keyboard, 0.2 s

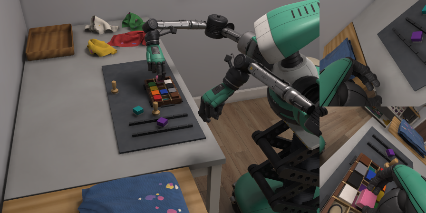R -33 840 1471, -1 100 -2, 22 -1 -98, 27, tips 15 25 124, 23 67 125, 6 67 125, -10 42 56, -22 41 51. L 150 778 1065, 2 100 0, 97 -2 23, 15, tips 15 -32 125, 24 -62 126, 6 -62 125, -10 -40 66, -21 -39 59. Base. Camera 1721, -2 56 83, 100 4 0

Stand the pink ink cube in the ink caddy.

R> f6 s1 q1 x15
